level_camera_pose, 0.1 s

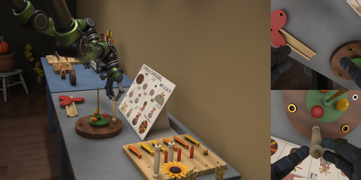R -85 521 1432, 0 100 0, -71 0 70, 18, tips 0 -18 144, 12 17 146, -12 17 146. L -221 436 1674, -6 99 -12, 79 -3 -61, 75, tips 0 47 145, 12 -46 147, -12 -45 147. Base. Camera 685, 1 32 95, 100 -3 0
R479630608500600500429500570018t500500500i500500500m500500500 L445609669494599488579497439075t500500500i500500500m500500500 B500500500

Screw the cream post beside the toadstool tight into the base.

R479630608499600500402500521017t500501500 L445609668494599488579497439076t500501500
